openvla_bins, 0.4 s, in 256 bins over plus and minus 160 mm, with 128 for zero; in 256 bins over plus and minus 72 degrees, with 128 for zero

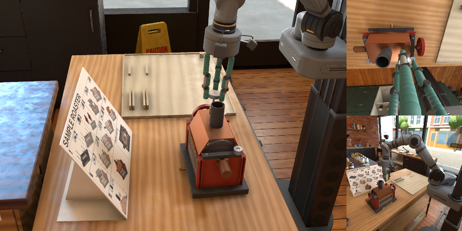R 123 -66 1250, -7 84 53, -76 -39 52, 38. Base. Camera 877, 2 -84 -54

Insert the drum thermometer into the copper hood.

127 129 129 128 128 128 57 128 128 128
